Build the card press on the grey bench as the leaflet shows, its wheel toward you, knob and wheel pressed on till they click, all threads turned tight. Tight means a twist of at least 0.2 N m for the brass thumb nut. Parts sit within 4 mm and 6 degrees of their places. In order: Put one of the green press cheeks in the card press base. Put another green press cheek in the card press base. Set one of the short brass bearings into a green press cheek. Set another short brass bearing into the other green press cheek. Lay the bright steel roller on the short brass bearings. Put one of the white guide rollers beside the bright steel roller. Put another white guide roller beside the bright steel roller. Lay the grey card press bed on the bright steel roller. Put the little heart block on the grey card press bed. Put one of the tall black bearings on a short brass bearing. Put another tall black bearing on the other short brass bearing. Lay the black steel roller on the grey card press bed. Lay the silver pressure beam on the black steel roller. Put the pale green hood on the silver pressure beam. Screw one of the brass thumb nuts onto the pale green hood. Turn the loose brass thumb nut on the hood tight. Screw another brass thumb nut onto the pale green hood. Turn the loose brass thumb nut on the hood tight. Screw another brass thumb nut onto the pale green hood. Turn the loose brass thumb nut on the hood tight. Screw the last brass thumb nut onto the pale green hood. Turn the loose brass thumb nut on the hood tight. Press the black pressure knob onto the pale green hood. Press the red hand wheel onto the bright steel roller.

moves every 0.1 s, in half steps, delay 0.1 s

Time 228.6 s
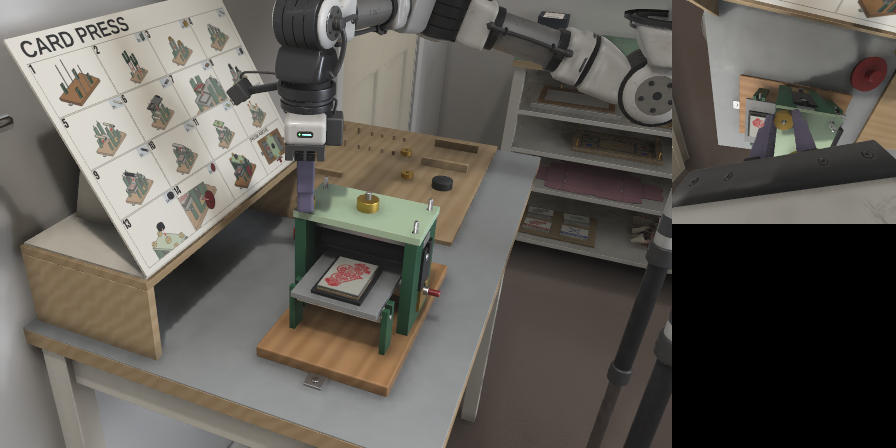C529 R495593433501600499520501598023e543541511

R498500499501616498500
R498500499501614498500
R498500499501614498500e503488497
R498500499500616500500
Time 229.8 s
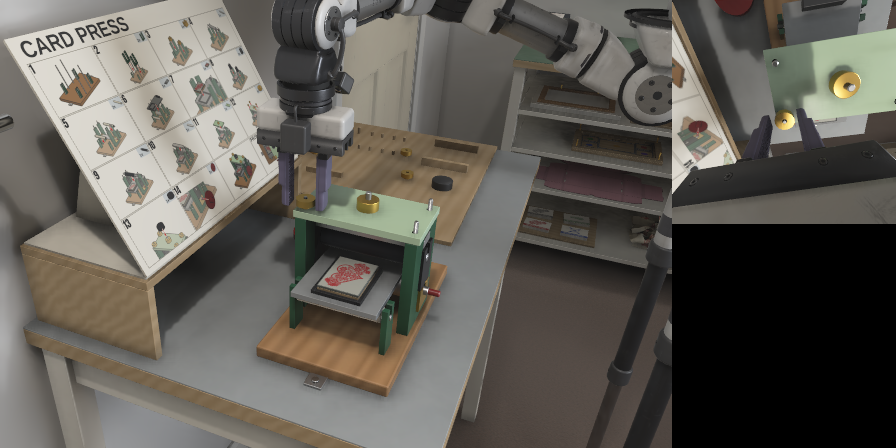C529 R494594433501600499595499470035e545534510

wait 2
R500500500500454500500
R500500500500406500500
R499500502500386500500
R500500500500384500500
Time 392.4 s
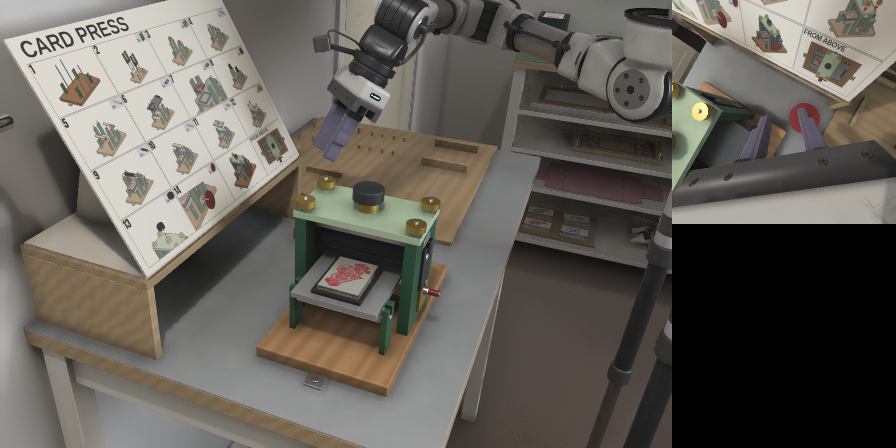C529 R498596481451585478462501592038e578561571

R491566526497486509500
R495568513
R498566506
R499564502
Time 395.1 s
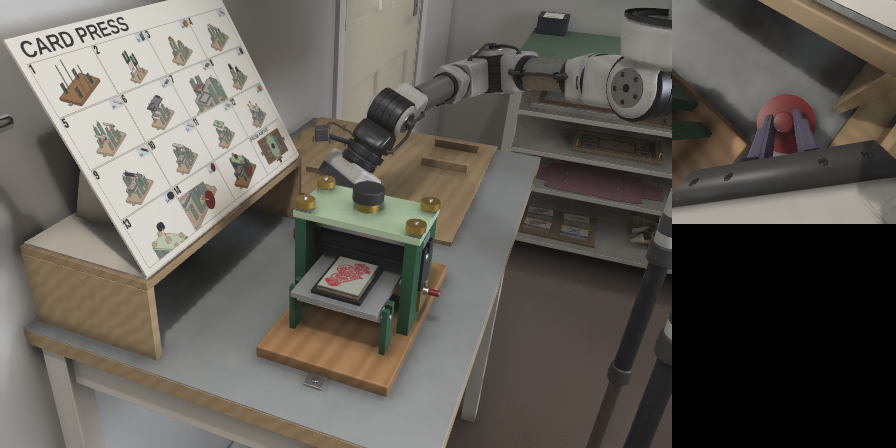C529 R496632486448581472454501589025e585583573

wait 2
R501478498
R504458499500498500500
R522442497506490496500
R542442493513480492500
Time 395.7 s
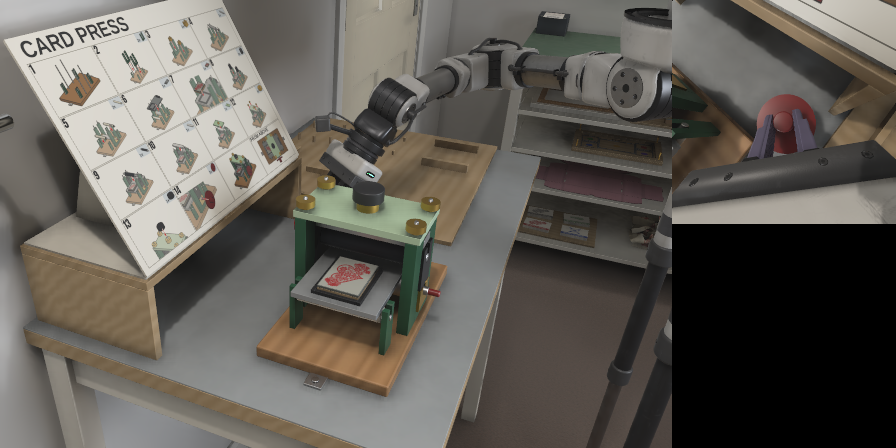C529 R498625486450582472451500587025e585578574

R556460490518474489500
R561484489519470488500
R565498490519470488500
R565500490521470488500
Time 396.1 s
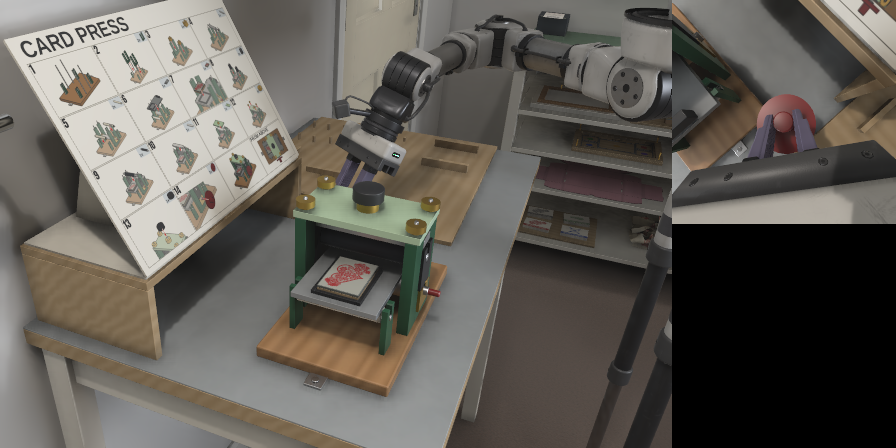C529 R510619484462589475434493575025e584567575

R566500491521470488500
R565500490522468486500
R565500490522468486500
R565500490519470488500
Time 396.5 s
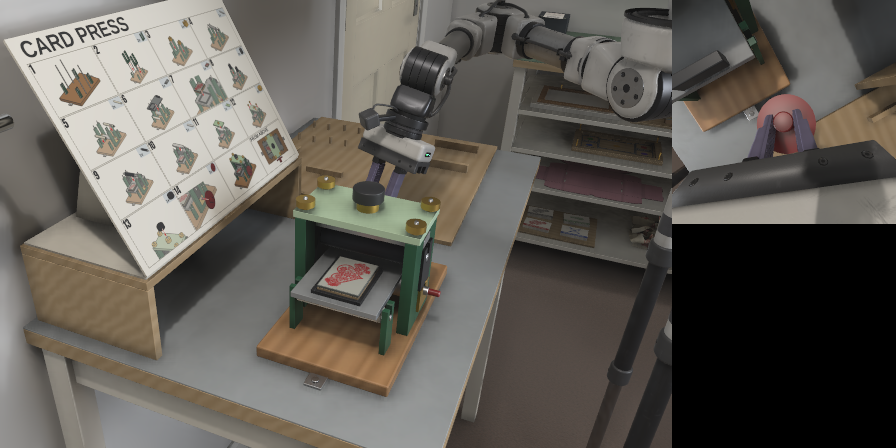C529 R524619482475595482419489557025e582560573

R565500490519470488500
R562500492521470488500
R557500488522470491500
R554498485522470491500
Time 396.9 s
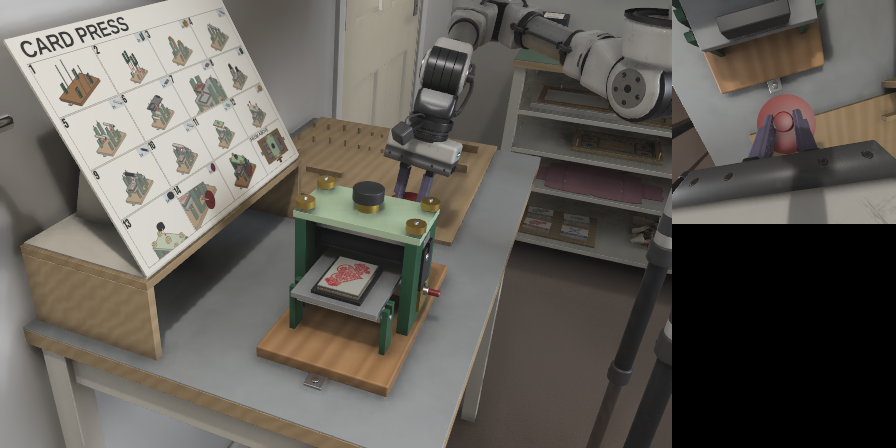C529 R537619480485599492407489536025e578553570

R553498482522470493500
R549498481522470493500
R544498477523470495500
R539498473522470497500
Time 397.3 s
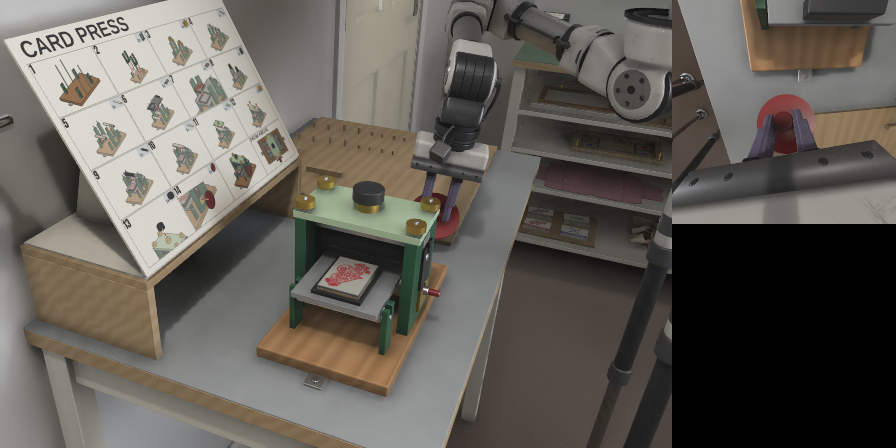C529 R547619476490599506401489513025e570547562

R536498470522468497500
R532498469523468500500
R527496465523470501500
R524496462522470503500
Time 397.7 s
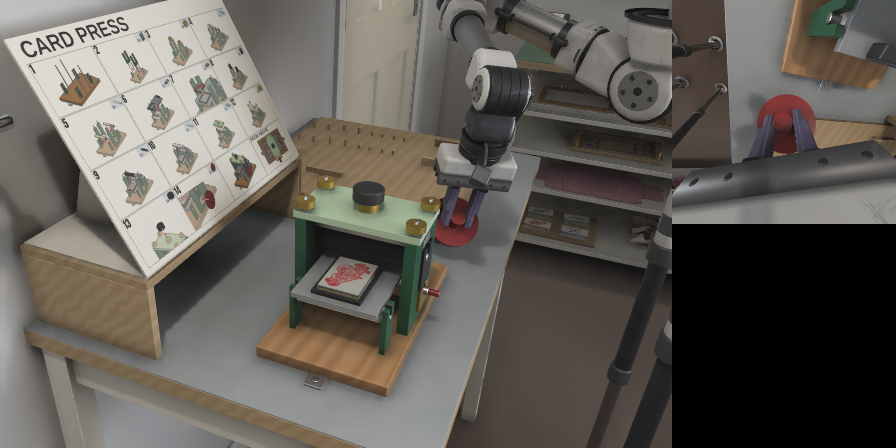C529 R554618470487597519401489488025e558541547

R521496458522470503500
R517496457521470505500
R512494453521470507500
R507496449523470508500
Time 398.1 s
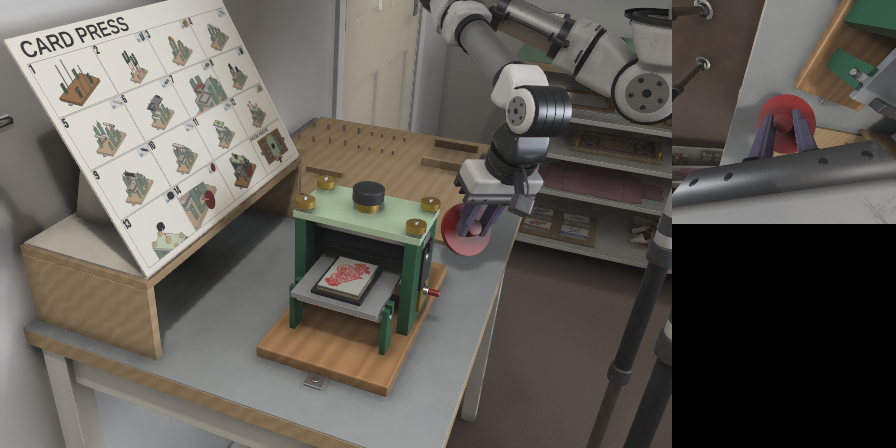C529 R558618461477593531407489465025e549536527

R504496446522470510500
R500494445520468511500
R496494444519468513500
R493494440519470513500e492500400
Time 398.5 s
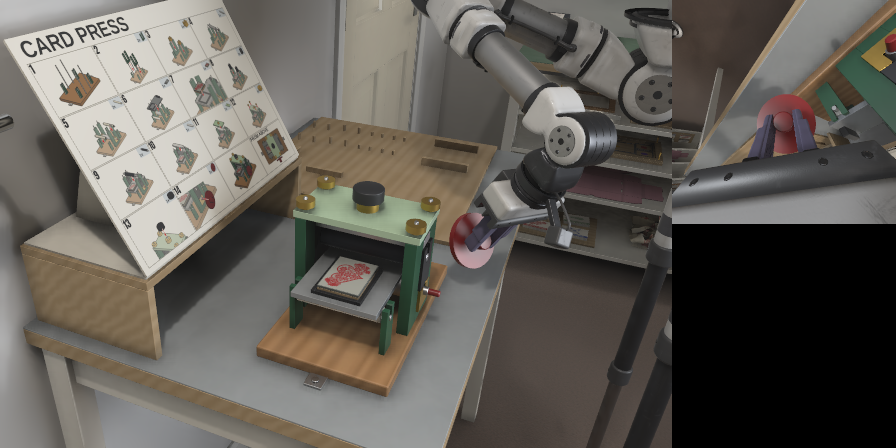C529 R558617450463585537418489444025e544534505

R494494439519470513500
R494494439519470513500
R494494439519470513500
R494494439519470513500
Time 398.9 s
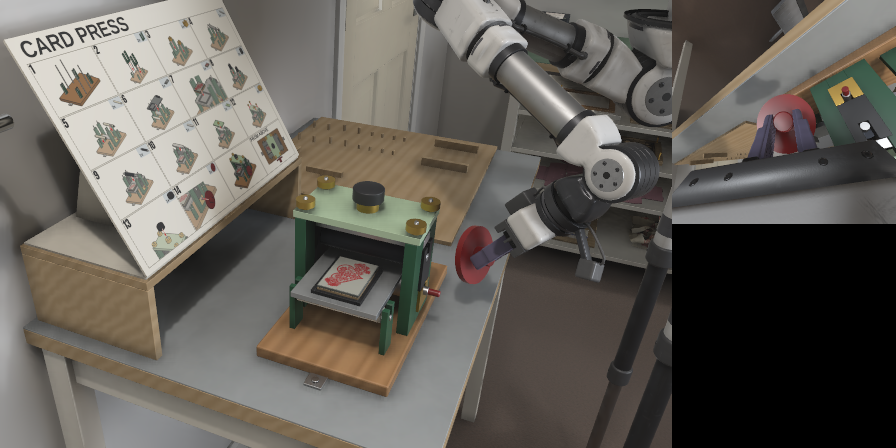C529 R557616437447575539433491426025e544534485

R494494439519468513500
R492494436519468513500
R492496436518470515500
R493504440517472512500
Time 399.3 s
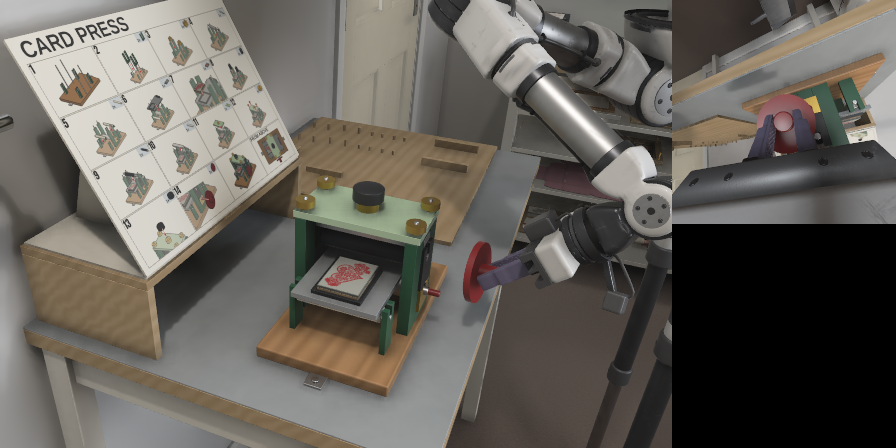C529 R555615424432564535452497412025e548534468

R485526463512480508500
R474544489507488504500
R463536509
R461514516
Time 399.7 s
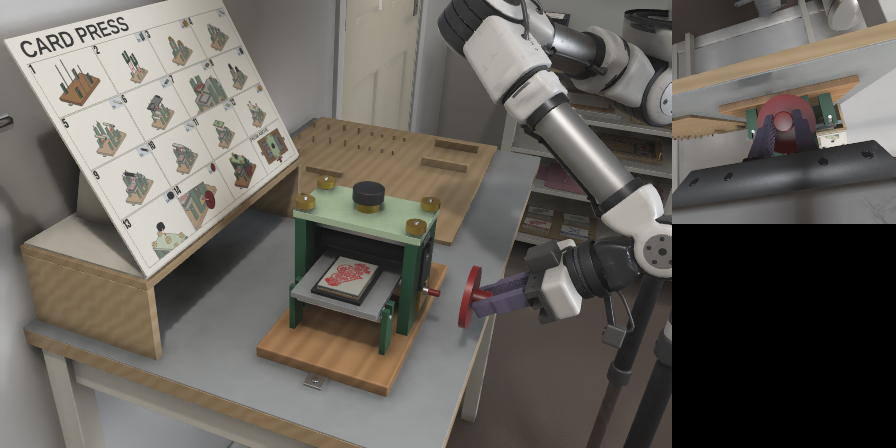C529 R551621419425559531462501408025e549538463

R472500514
hold
hold
hold
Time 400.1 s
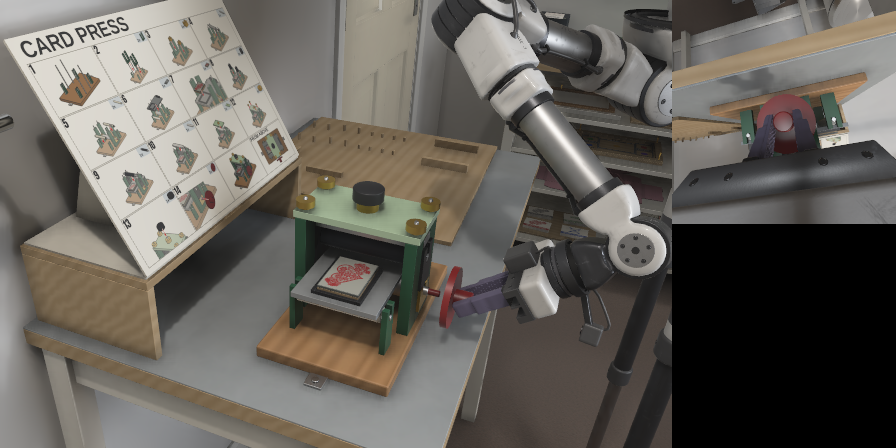C529 R547622421426559531462501408025e548537466

hold
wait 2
R497500503
R494500506499500502500
R489500507
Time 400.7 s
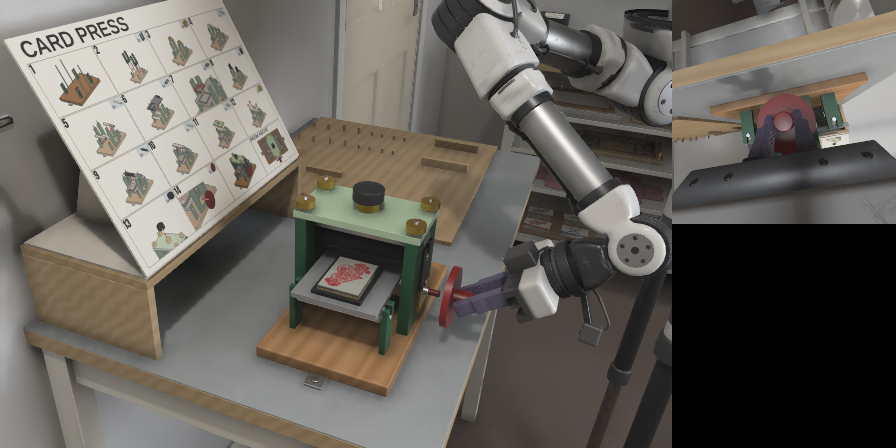C529 R546622422425559531462500408025e548537467

R490500505
R488500504
R490500505
R492500504
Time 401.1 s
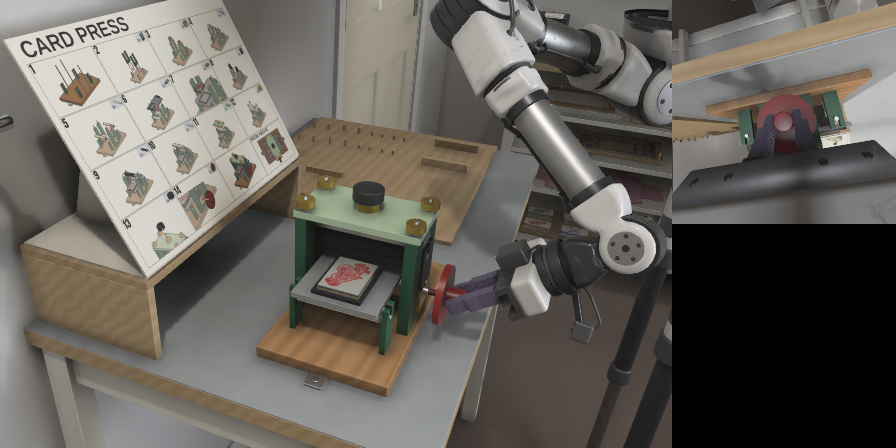C529 R544622423425559531462500408025e547536468

hold
hold
hold
R492500504
R483500507
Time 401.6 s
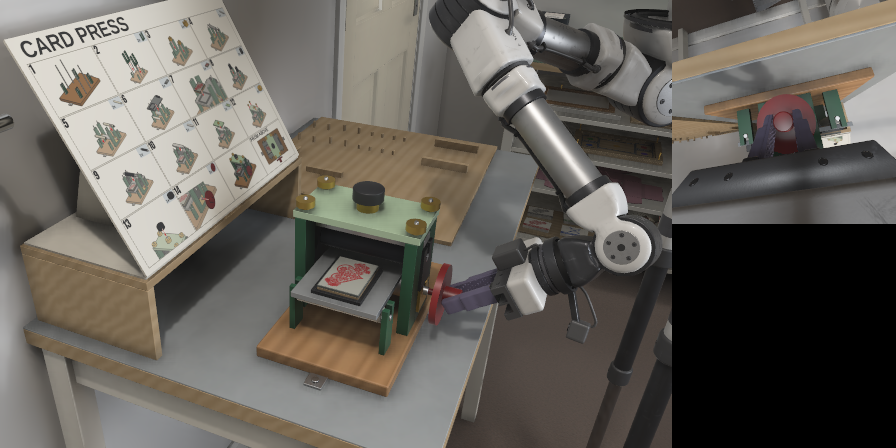C529 R543622423425559531462500408025e547536469

R480502508
R483502507
R487502506
hold
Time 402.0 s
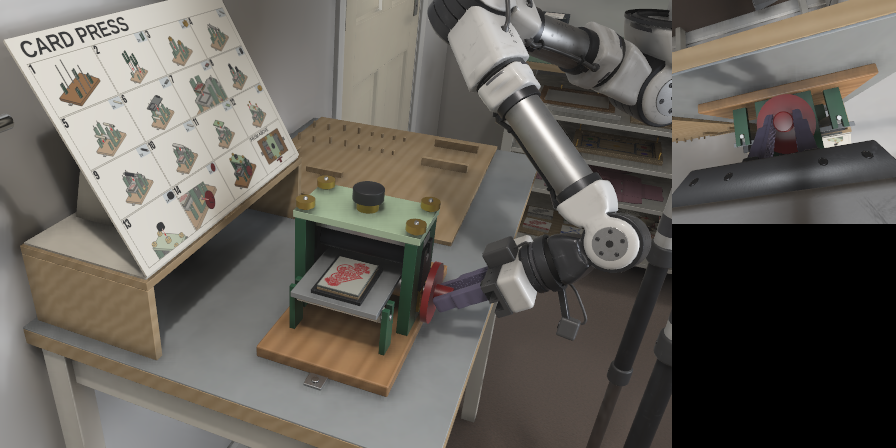C529 R541622424425559531462500407025e547535471

hold
R492502504
R502500501
R510498497
R512496496
hold
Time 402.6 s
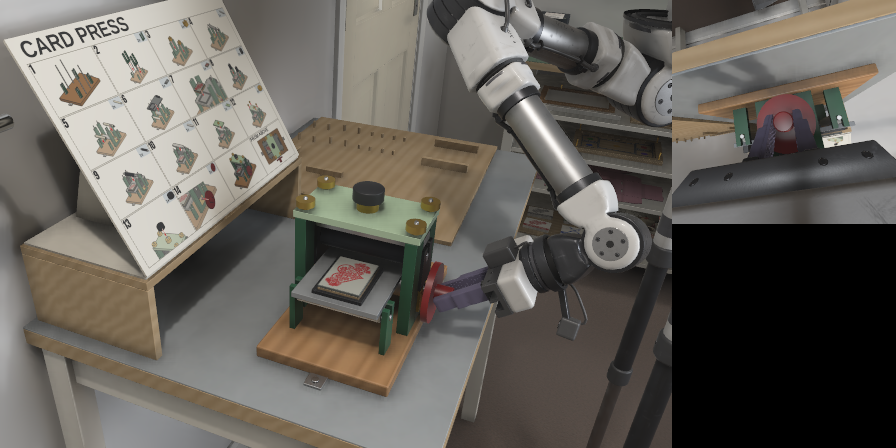C529 R542622424425559531462500407025e547535470

hold
R504498499500502500520
hold
hold
hold
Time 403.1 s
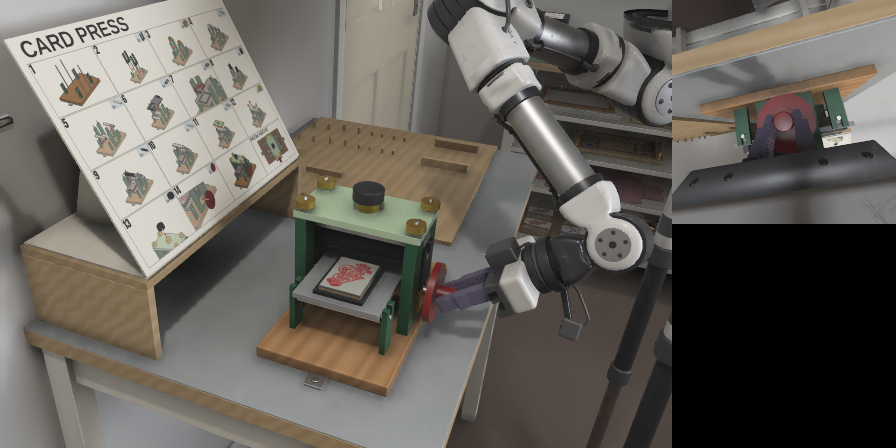C529 R542622424425559531462500408039e547535470

hold
R500500500
R505496498
R522482491
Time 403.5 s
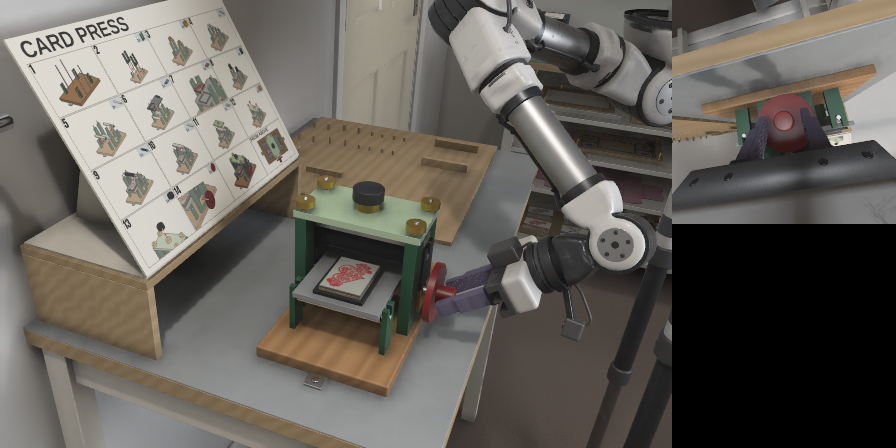C529 R543621423425559531461500408045e547535470

R542466483
R550454479
R547444480
R535426484
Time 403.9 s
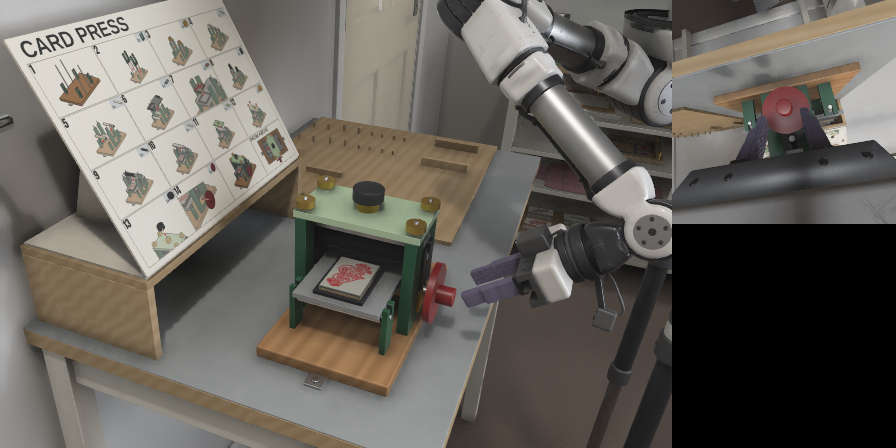C529 R552612420425559531462500408045e550531466

R520410492
R510398497500500500500
R502402501
R500438500
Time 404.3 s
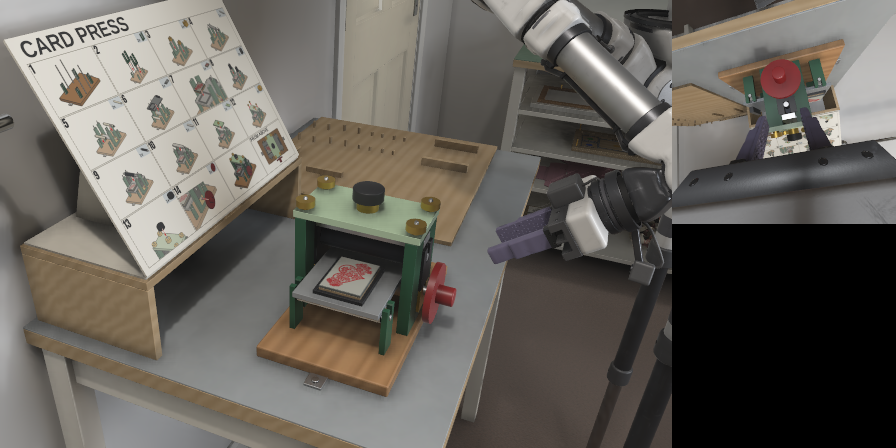C529 R555592418425559531462500408045e555519471

R500478500
hold
hold
hold
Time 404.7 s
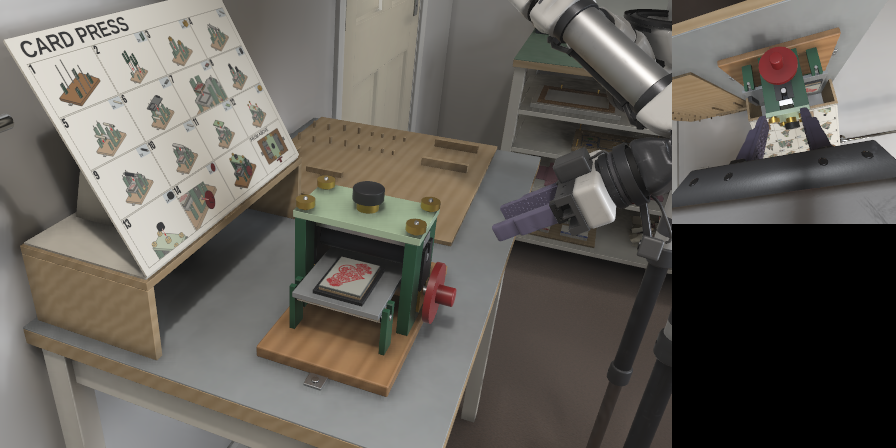C529 R555589418425559531462500408045e555518472

hold
hold
hold
hold
